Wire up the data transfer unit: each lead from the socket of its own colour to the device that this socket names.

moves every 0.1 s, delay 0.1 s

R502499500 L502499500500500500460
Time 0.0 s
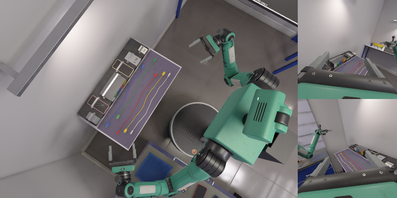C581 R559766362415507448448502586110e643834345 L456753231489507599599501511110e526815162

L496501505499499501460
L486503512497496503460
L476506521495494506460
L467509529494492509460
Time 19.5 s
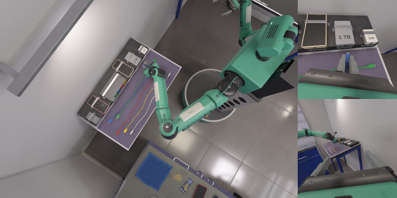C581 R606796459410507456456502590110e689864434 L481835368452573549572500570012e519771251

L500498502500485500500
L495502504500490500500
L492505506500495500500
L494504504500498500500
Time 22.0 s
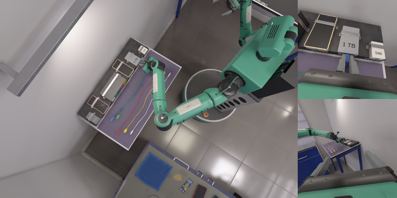C581 R607796459410507456456502590110e689864434 L474836372442573536553501585012e512772263

L502499500
hold
hold
hold
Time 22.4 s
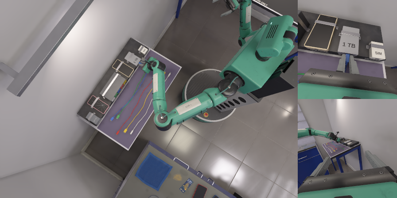C581 R606796459410507456456502590110e689864435 L474836372441573536553501585012e512771263

L501499500500500500516
hold
L501498500
L501497499
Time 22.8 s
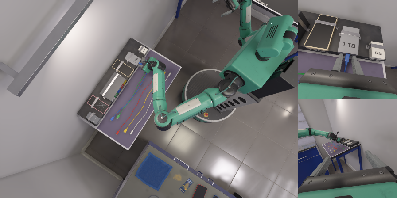C581 R606796459410507456456502590110e689864435 L474836372441573536553501585028e512771263

L505489494
L507482487500497500500
L499485475501491501500
L488492465500485501500
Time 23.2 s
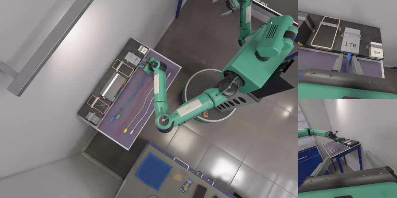C581 R607796459410507456456502590110e689864435 L475831368440572534550500587028e514770260

L481498460500482500500
L479501460500482501500
L479501460499482501500
L479501460499481501500e505497490
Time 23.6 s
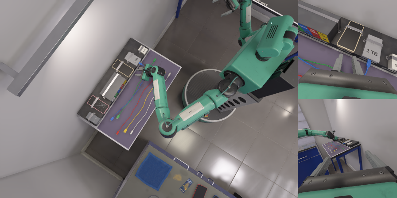C581 R606796459410507456456502590110e689864435 L467831351432572517525501597028e519771252

L479501459500481501500
L480501459500481501500
L480501459500481501500
L480500460500482501500
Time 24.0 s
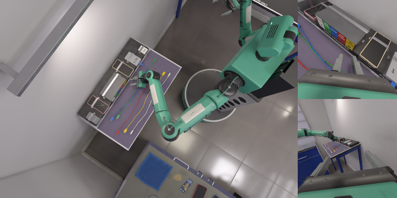C581 R606796459410507456456502590110e689864434 L457832332430571496496501600028e522770248

L480500460499482501500
L480500460499481501500
L480500460500481501500
L481501460500482501500
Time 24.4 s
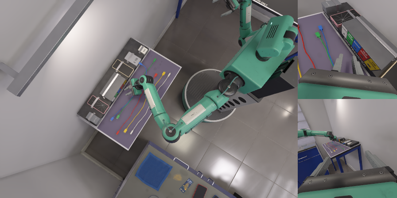C581 R606796459410507456456502590110e689864434 L448833314433570476468502595028e524771246

L481501460499482501500
L481500460499481501500
L481500460500481501500e495498505
L481500461500482501500e494497506
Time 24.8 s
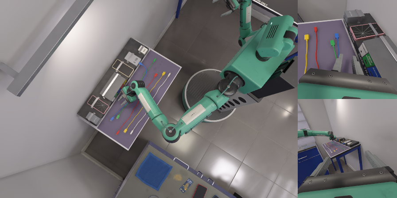C581 R606796459410507456456502590110e689864434 L439834296442569458443502582028e524771246

L482500462499483501500
L484502465499484501500
L488506474500489501500
L492508484500494501500
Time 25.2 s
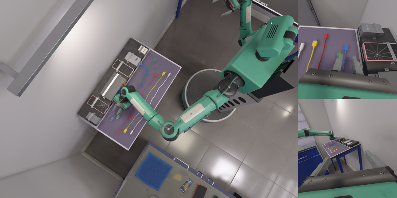C581 R606796459410507456456502590110e689864434 L431835280453568444424501565028e522771248

L497504492
L500500498
hold
hold
L496504493500499500500
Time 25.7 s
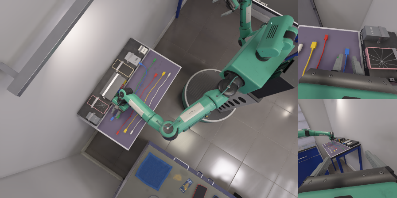C581 R606796459410507456456502590110e689864434 L429837277455568442422501562028e521771249

L491509486
L489512485
L491513487
L495511491
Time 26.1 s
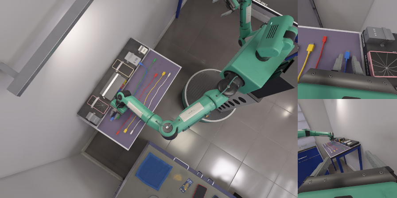C581 R606796458410507456456502590110e689864434 L426841272455568442421501562028e520772250

L497508495
L500504498
L501500500
hold
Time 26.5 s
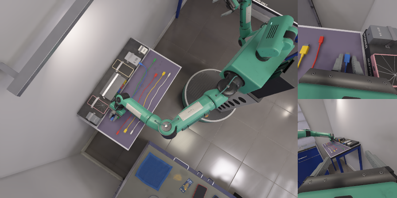C581 R607796459410507456456502590110e689864434 L424845269455568442421501562028e519773251

hold
L501500500500500500472
hold
hold
L502499499
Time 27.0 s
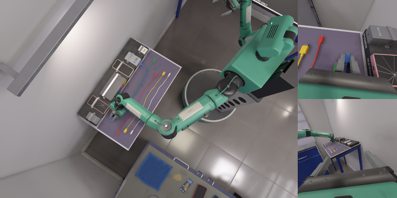C581 R606796459410507456456502590110e689864434 L423845270455568442421501562016e519773252

hold
hold
L506490505500501500500
L510482511500504500500
L511483515500510500500
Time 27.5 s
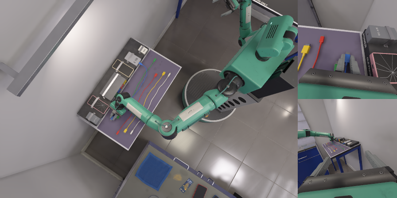C581 R606796458410507456456502590110e689864434 L425843271454568443422501563016e520773251

L511489517500515500500
L510493518500518500500
L510495518500518500500
L510495518500518500500
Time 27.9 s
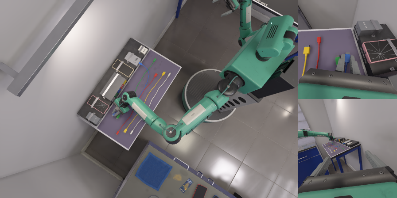C581 R606796458410507456456502590110e689864434 L429839279442568455439501579016e525771244

L510495517500519500500
L510495517500519500500
L511495518501518500500
L511495518501518500500
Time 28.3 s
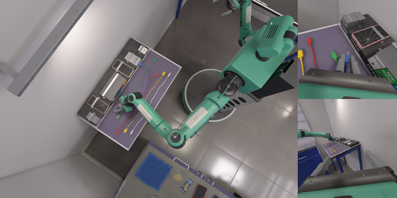C581 R606796458410507456456502590110e689864434 L433838287432568473464501593016e531770238

L511495518500518500500
L511495518500519500500
L511495518500519500500
L511495518500518500500
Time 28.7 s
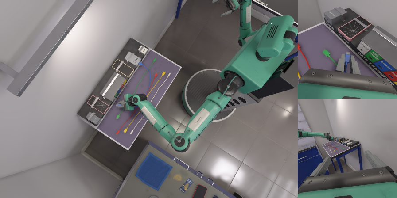C581 R606796459410507456456502590110e689864434 L437836295427569493492501600016e536770233

L512495518501518500500
L512494518501518500500e510501492
L512494518500519500500e507501493
L511494518500519500500e505500495
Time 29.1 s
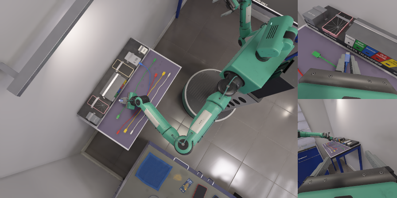C581 R606796459410507456456502590110e689864435 L442834303429569514520500598016e541769229

L511495518500518500500e504499496
L511496518500517500500e502500498
L509497517500516500500
L501501515501511500500
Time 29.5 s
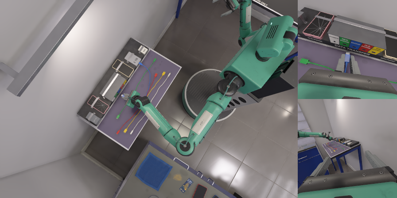C581 R606796459410507456456502590110e689864435 L446833311435569533545500589016e543769228

L494504512501506500500
L495503507
L499500502
hold
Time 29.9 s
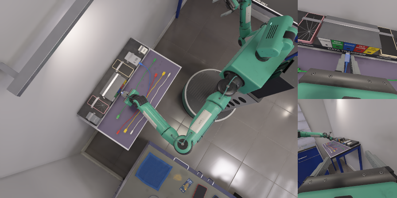C581 R606796459410507456456502590110e689864435 L444834315438569539553500585016e540769230

hold
L499499502
L497499503499501501500
L497499503
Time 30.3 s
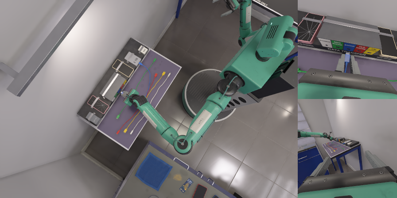C581 R606796458410507456456502590110e689864435 L443834315438569539553500585016e540769230

L497498503500500500500
L498498503
L498498502
L497498502
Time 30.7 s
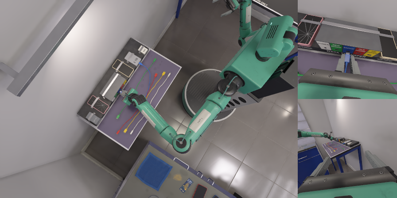C581 R606796459410507456456502590110e689864435 L442834317438569539553500585016e538769231

L496498503
L495499504
L493499505
L492499506
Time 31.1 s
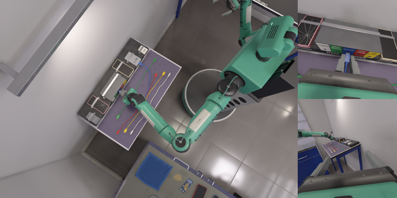C581 R607796458410507456456502590110e689864435 L441834317439569538553500585016e537770232

L492499506
L492499505
hold
hold
L498499502
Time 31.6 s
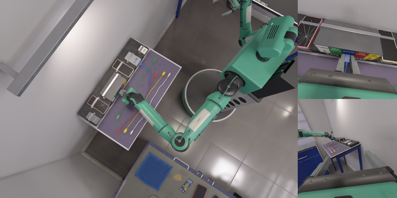C581 R607796458410507456456502590110e688864435 L439834318439570538553500585016e535770234

L500499501
L501499500
L502499500
L502499500
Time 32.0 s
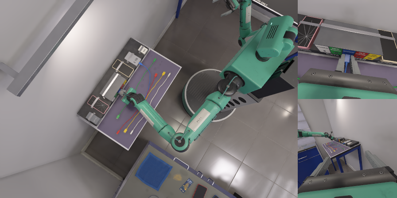C581 R606796459410507456456502590110e688864435 L439834318438569538553500585016e536770233

hold
hold
L502499500500500500512
L501498500
hold
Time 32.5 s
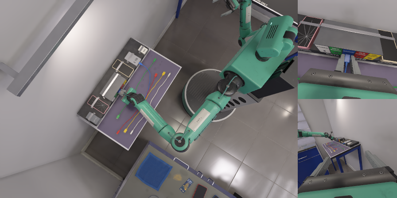C581 R606796459410507456456502590110e689864435 L439834318438569538553500585027e536770233

L502496500
L507489496500499500500
L511482492500497500500
L509485489500492500500
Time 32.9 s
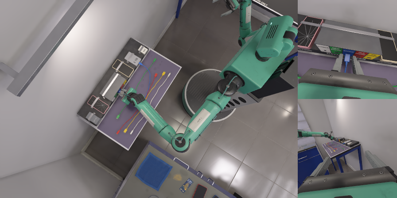C581 R606796459410507456456502590110e689864435 L440833317438569538552500585028e538769232

L504493487500486500500
L500498487500482501500
L498500487500481501500
L499501486500482500500
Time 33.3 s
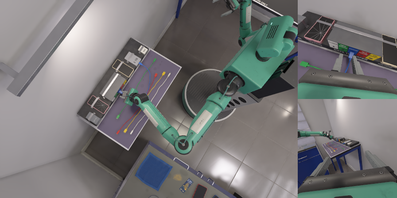C581 R606796459410507456456502590110e689864435 L442829312432568525535500594028e540769230

L499502486500482500500
L499502486500482500500
L499501487500482500500
L499500487500482500500
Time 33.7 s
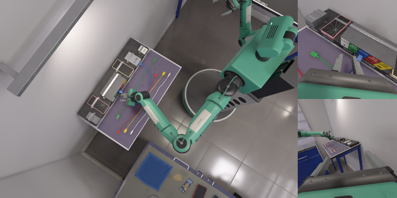C581 R606796459410507456456502590110e689864435 L441830305427568506508500600028e538769232

L499501487500481500500
L500501486500481500500
L500501487500482500500
L500501486499482500500
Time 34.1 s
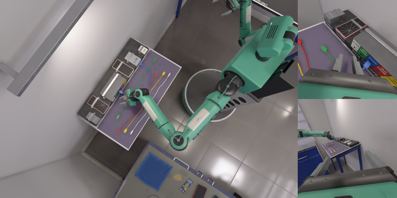C581 R606796459410507456456502590110e689864435 L440831299429568485479500598028e534770235

L500502486499482500500
L501502487500482500500e488500512
L501501487500482500500e488499512
L501501487500482500500e488500513
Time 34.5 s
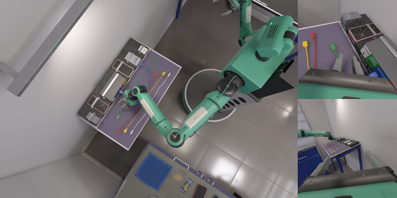C581 R606796459410507456456502590110e689864434 L440833293436568466453501589028e529771239

L501501487500482500500e488501513
L500501487500481500500e487500513
L500501488500482500500
L501501488500483500500
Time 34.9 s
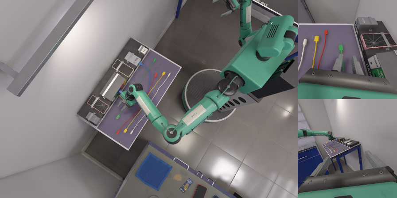C581 R606796459410507456456502590110e689864434 L440834287448568449430500572028e524770245

L501502488500484500500
L500506489500488500500
L499509492500494500500
L500505495499497500500
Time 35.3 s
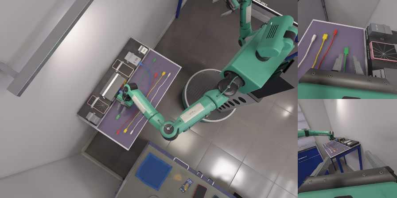C581 R606796459410507456456502590110e689864434 L439836282461568438416500554028e521771249

hold
L501499501
hold
L500499499
